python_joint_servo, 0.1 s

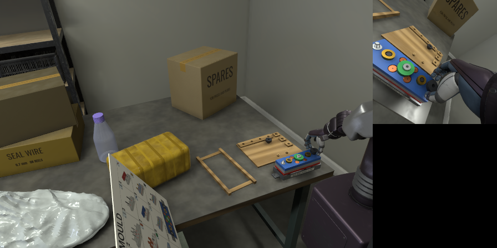R joints 115 65 -118 123 65 -58 59, 479 -212 76, 0 0 -100, 99 14 0, 36, tips 12 15 104, 20 63 105, 5 63 105, -8 34 56, -18 33 50. Torso joints 480. Base. Camera -256 405 741, 84 -14 -52, -20 -98 -7
arm.servo_j([2.012, 1.137, -2.056, 2.153, 1.131, -1.008, 1.024])
arm.gripper.move(0.036)
arm.move_thumb(0.012, 0.015, 0.104)
arm.move_index(0.020, 0.063, 0.105)
arm.move_middle(0.005, 0.063, 0.105)
arm.move_ring(-0.008, 0.034, 0.056)
arm.move_little(-0.018, 0.033, 0.050)
torso.move(0.480)
base.move(0.000, 0.000, 0.000)

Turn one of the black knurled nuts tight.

arm.servo_j([2.016, 1.175, -2.066, 2.079, 1.332, -0.854, 0.590])
arm.gripper.move(0.035)
arm.move_ring(-0.008, 0.034, 0.055)
arm.move_little(-0.018, 0.033, 0.049)
